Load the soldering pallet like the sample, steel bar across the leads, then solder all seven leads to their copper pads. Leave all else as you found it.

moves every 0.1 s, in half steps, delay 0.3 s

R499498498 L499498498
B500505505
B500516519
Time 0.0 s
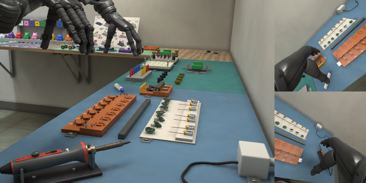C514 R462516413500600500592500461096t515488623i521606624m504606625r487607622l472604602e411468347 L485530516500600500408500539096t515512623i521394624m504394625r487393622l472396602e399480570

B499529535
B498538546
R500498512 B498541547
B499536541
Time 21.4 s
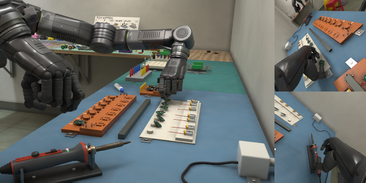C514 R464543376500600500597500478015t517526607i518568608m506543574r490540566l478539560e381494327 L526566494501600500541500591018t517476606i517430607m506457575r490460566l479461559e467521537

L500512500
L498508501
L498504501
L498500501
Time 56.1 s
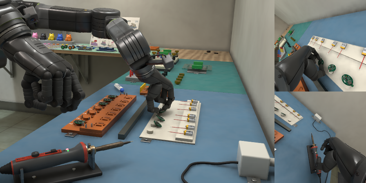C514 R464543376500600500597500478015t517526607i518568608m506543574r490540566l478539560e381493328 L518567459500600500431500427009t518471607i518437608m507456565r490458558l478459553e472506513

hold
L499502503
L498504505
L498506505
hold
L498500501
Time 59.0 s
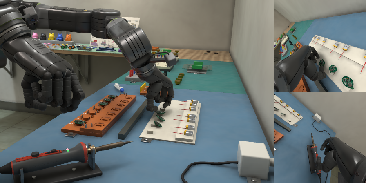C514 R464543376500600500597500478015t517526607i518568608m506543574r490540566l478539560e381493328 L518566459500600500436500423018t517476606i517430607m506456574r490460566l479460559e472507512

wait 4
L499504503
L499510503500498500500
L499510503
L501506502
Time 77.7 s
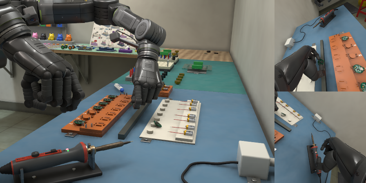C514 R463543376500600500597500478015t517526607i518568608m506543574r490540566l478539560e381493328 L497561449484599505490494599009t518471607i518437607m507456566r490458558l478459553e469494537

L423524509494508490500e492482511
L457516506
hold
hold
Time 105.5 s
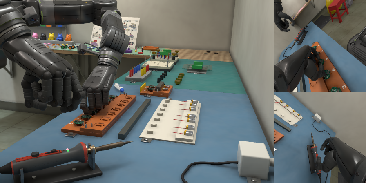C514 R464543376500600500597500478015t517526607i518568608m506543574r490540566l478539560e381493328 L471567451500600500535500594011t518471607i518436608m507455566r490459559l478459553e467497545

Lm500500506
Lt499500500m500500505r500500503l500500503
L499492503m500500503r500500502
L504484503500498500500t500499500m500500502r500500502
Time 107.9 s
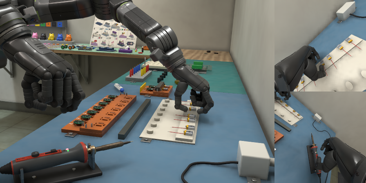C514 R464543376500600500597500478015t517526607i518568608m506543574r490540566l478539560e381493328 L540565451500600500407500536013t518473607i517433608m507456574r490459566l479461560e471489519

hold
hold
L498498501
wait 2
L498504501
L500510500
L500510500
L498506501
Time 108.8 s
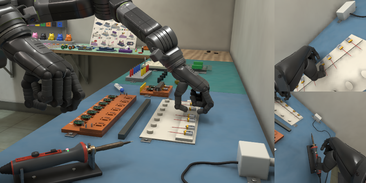C514 R464543376500600500597500478015t517526607i518568608m506543574r490540566l478539560e381493328 L540565451500600500407500536013t518473607i517433608m507456574r490459566l479461560e471489518

L498502501
hold
hold
Lt500497500i501503500
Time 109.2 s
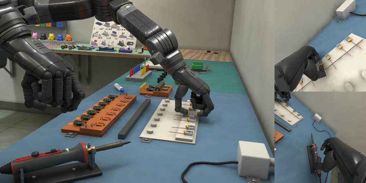C514 R464543376500600500597500478015t517526607i518568608m506543574r490540566l478539560e381493328 L540567451500600500407500536013t518473607i517433608m507456574r490459566l479461560e471490518

Lt500495500i501505500
Li501505500
Li500505500
Lt500500499i500503500
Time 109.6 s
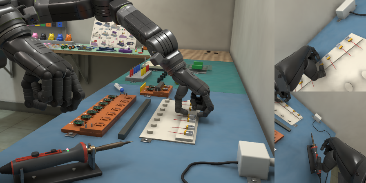C514 R464543376500600500597500478015t517526607i518568608m506543574r490540566l478539560e381493328 L540568451500600500407500536011t518472607i518434608m507456574r490459566l479461560e471491518

Lt500501499i500502499m500500499r500500499l500500499
Lm500500497r500500497l500500498
L497494502t500498499i500503498l500500497
L495486503i500503499m500500497r500500497
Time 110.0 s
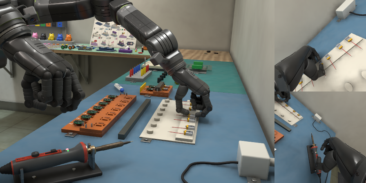C514 R464543376500600500597500478015t517526607i518568608m506543574r490540566l478539560e381493328 L540567450500600500407500536007t518469607i518438608m507456574r490459566l479461560e471491518

L478470506500498500500m500500497r500500497l500499498
L455462509500496500500
L427464513500494500500l500499499e490464547
L408474515500494500500
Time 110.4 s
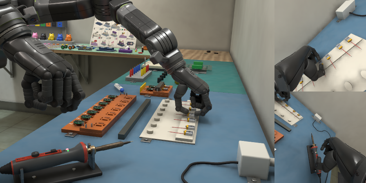C514 R464543376500600500597500478015t517526607i518568608m506543574r490540566l478539560e381493328 L539566451500600500407500536007t518469607i518439608m507456570r490459563l479461557e471490518

L399482516498492501500
L397488517498492501500
L397494517501492502500
L395498517501494502500e489478522
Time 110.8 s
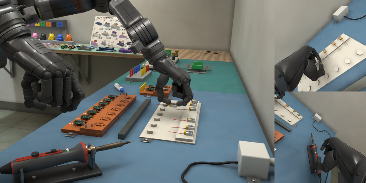C514 R463543376500600500597500478015t517526607i518568608m506543574r490540566l478539560e381493327 L524560453501600500405500532007t518469607i518438608m507456568r490459561l478460555e469483526

L395504517501494502500e492484514
L397510517500492500500e495490507
L411516513
L426522512501496502500
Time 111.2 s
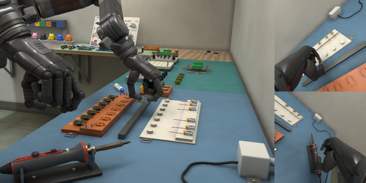C514 R464543376500600500597500478015t517526607i518568608m506543574r490540566l478539560e381493327 L504559456500600500404500527007t518469607i518438608m507456568r490459561l478460555e467478533

L457518508
hold
L497500502
hold
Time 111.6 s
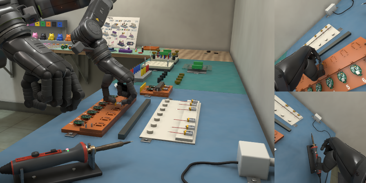C514 R463543376500600500597500478015t517526607i518568608m506543574r490540566l478539560e381493328 L487563458500600500403500524007t518469607i518438608m507456568r490459561l478460555e466478535

hold
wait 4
L500502500501494511500
L499504498502490520500
L499506498503492517500
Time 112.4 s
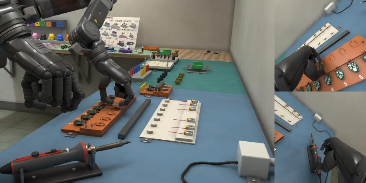C514 R464543376500600500597500478015t517526607i518568608m506543574r490540566l478539560e381493328 L486563458500600500403500524007t518469607i518438608m507456568r490459561l478460555e467478534

L498506501502496508500
L501502502
L501500502499500498500
L499500503498500488500e501500497
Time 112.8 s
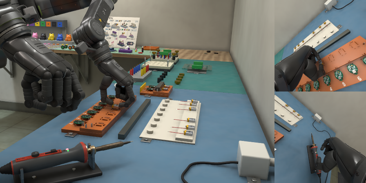C514 R464543376500600500597500478015t517526607i518568608m506543574r490540566l478539560e381493328 L486564458491600501402491519007t518469607i518438608m507456568r490459561l478460555e467479533

L497502502495500480500
L497500502496500484500
hold
L499498503499500498500
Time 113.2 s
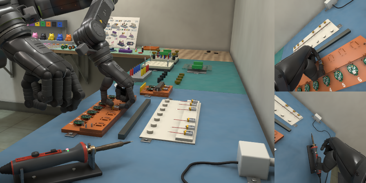C514 R464543376500600500597500478015t517526607i518568608m506543574r490540566l478539560e381493328 L486565458493600501402493519007t518469607i518438608m507456568r490459561l478460555e467479533

hold
hold
Lt500499500i501502499
Lt499500500i500501500
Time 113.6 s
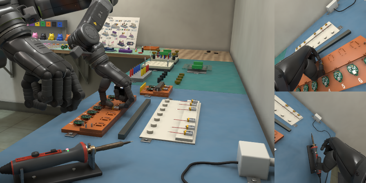C514 R464543376500600500597500478015t517526607i518568608m506543574r490540566l478539560e381493328 L486565458500600499402500519007t518469607i518438608m507456568r490459561l478460555e467480533

Lt500501500i500499500
Lt500502500i499498500
Lt500503500i499497500
Lt500503500i499495500m500500502r500500502l500500502
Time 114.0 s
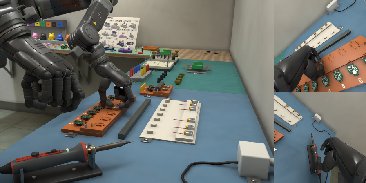C514 R464543376500600500597500478015t517526607i518568608m506543574r490540566l478539560e381493328 L486565458500600499402500519007t517469607i518438608m507456568r490459561l478460555e468480533

Lm500500504
Lm500500504r500500502
Lm500500503r500500502l500500501
Lm500500502r500500502l500500501
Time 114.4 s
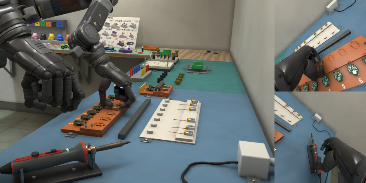C514 R464543376500600500597500478015t517526607i518568608m506543574r490540566l478539560e381493328 L486565458500600499402500519012t517472607i517435608m507456569r490459562l478460556e468480533

L498494501r500500502
L498488501
L512478505l501501502
L534468508e491478512
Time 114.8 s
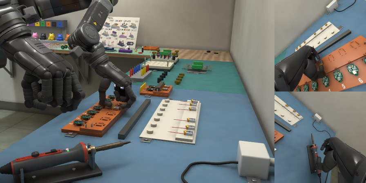C514 R464543376500600500597500478015t517526607i518568608m506543574r490540566l478539560e381493328 L486565458500600499402500519014t517473607i517433608m507456574r490459565l478460558e468480533

L564468512500498500500l500501501e491480517
L589476516500496500500e494492517
L603488520500496500500e499504510
L608494522500496500500
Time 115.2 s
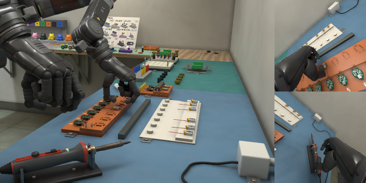C514 R464543376500600500597500478015t517526607i518568608m506543574r490540566l478539560e381493328 L491561458500600499402500519014t517473607i517433608m507456574r490459566l479461560e467477534

L606500521500496500500l501500500
L606504521499496498500
L605508519499496498500e512526480
L605512519501496497500e515530469
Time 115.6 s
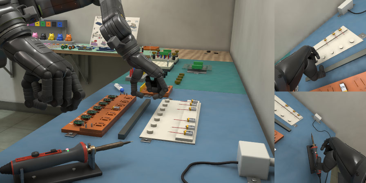C514 R464543376500600500597500478015t517526607i518568608m506543574r490540566l478539560e381493328 L512559462499600500401499516014t517473607i517433608m507456574r490459566l478461560e466477536

L598518519501496497500e514532464
L584526515499496498500
L557522512
L526512506
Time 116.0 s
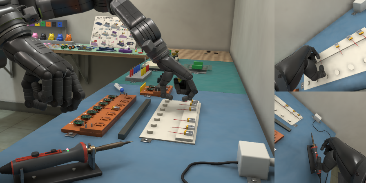C514 R464543376500600500597500478015t517526607i518568608m506543574r490540566l478539560e381493328 L534561466500600500401500513014t517473607i517433608m507456574r490459566l479461560e468483532

hold
L498498501
hold
hold
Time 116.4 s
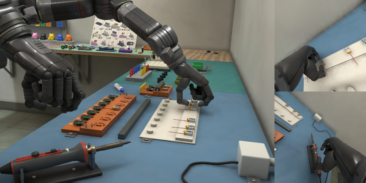C514 R464543376500600500597500478015t517526607i518568608m506543574r490540566l478539560e381493327 L544565468500600500401500512014t517473607i517433608m507456574r490459566l479461560e470489528

hold
hold
hold
hold
L498502501
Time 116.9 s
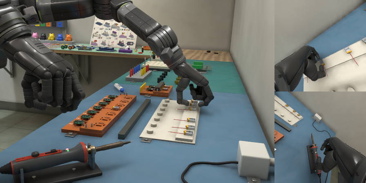C514 R464543376500600500597500478015t517526607i518568608m506543574r490540566l478539560e381493327 L544565468500600500401500512014t517473607i517433608m507456574r490459566l479461560e470489528

L499508498
L499510498
L498508501
hold
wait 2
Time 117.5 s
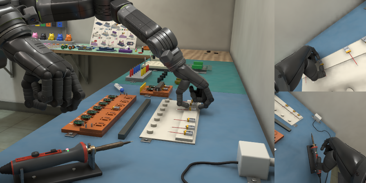C514 R464543376500600500597500478015t517526607i518568608m506543574r490540566l478539560e381493328 L544567467500600500401500512014t517473607i517433608m507456574r490459566l479461560e471490527

Lt500495500i501506500
hold
Li501506500
Li501506500
L498498501t500501499i500502498
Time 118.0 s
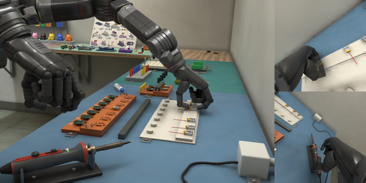C514 R464543376500600500597500478015t517526607i518568608m506543574r490540566l478539560e381493328 L544568467500600500401500512010t517471607i518436609m507456574r490459566l479461560e471490527

Li500502498m500500498r500500498l500500498
L498496501t500497498i500503498m500500497r500500497
L498490501m500500497l500500497
L487478501m500500497r500500497
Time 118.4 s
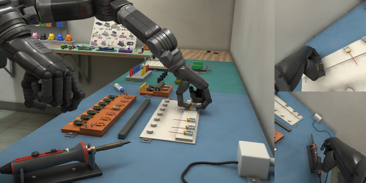C514 R464543376500600500597500478015t517526607i518568608m506543574r490540566l478539560e381493328 L544567467500600500401500512008t517471607i518439608m507456574r490459566l479461560e471490527

L465466503l500499498
L438462505500502500500m500500498r499499498
L416468506500506500500i501504498e482454542
L402478505500506500500
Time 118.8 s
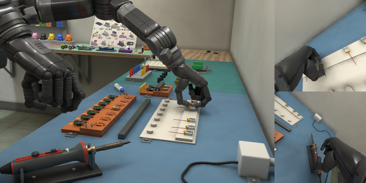C514 R464543376500600500597500478015t517526607i518568608m506543574r490540566l478539560e381493327 L542565467500600500401500512007t517469607i518439609m507456570r491460562l479461556e470489528

L395486504501506502500
L396494506501506502500
L396498506501508502500e485482531
L393502505501508502500e487484526
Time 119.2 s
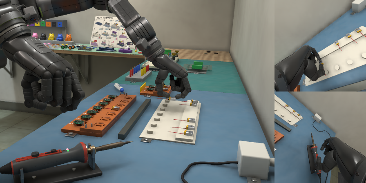C514 R463543376500600500597500478015t517526607i518568608m506543574r490540566l478539560e381493327 L525559468501600500401501515007t517469607i518439609m507456568r490459561l478460555e467481536

L393504505500506500500e488488523
L400512506500506500500
L415522504
L442522503499504503500
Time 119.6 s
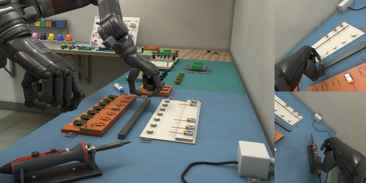C514 R464543376500600500597500478015t517526607i518568608m506543574r490540566l478539560e381493328 L504559468501600500402501520007t517469607i518439609m507456568r490459561l478460555e464477543

L471512502
hold
L498498501
hold
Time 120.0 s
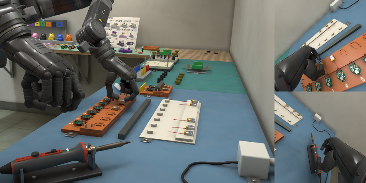C514 R464543376500600500597500478015t517526607i518568608m506543574r490540566l478539560e381493328 L489563469500600500403501523007t517469607i518439609m507456568r490459561l478460555e463479546

hold
L498498501
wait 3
L498502501501498511500
L498506501500498521500
L500504500498498517500
L499504503e500496496
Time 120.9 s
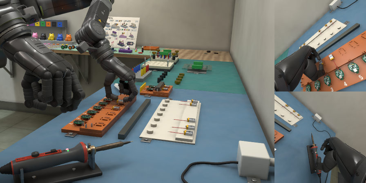C514 R464543376500600500597500478015t517526607i518568608m506543574r490540566l478539560e381493328 L489563469500600500403500523007t517469607i518439609m507456568r490459561l478460555e463479546

L501502502e501496493
L501500502501500497500e501498497
L498500501498500488500
L497502502495500480500
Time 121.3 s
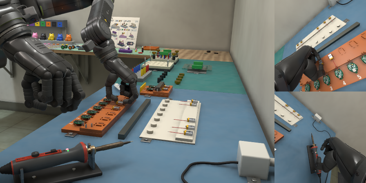C514 R464543376500600500597500478015t517526607i518568608m506543574r490540566l478539560e381493328 L488565469490599499403490522007t517469607i518439609m507456568r490459561l478460555e463479546

L497502502496500484500
hold
hold
hold
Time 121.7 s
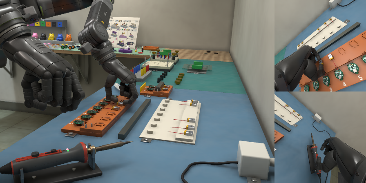C514 R464543376500600500597500478015t517526607i518568608m506543574r490540566l478539560e381493328 L489565469497600498402498522007t517469607i518439609m507456568r490459561l478460555e464480546

hold
Lt500499499i500503499
Lt500499500i500501500
Lt500501500i500499500e501512506
Lt500502500
Lt500503500i500497500
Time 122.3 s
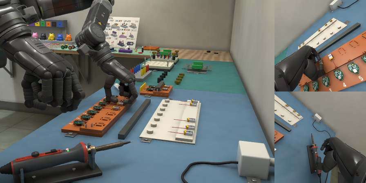C514 R464543376500600500597500478015t517526607i518568608m506543574r490540566l478539560e381493328 L489565469500600497402501522007t517469607i518438609m507456568r490459561l478460555e464480546

L499496503t500503500i500497500
Lt500503500i499495500m500500502r500500502l500500501
Lt500501500i499497499m500500504r500501503l500501502
Lm500500504l501501503
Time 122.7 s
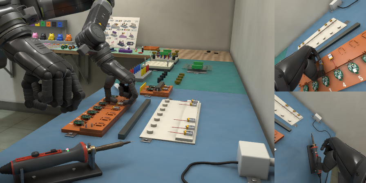C514 R464543376500600500597500478015t517526607i518568608m506543574r490540566l478539560e381493327 L489566469500600497402500522009t517471607i518437609m507456568r490459561l478460555e464482547

Lm500500503r500501503
L498496501r500500502l500500502
L498492501m499500501r500500502l500500501
L503484501l500500501e498506508
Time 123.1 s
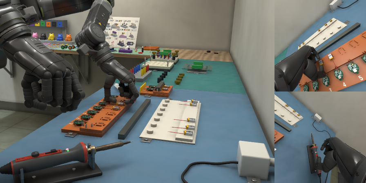C514 R464543376500600500597500478015t517526607i518568608m506543574r490540566l478539560e381493328 L489565469500600497402500522014t517473607i517433608m507456572r490460563l478461557e464482547

L524472505m500500501e493498513
L548466512e490488515
L578472516500502500500e492490514
L596482520e496494505
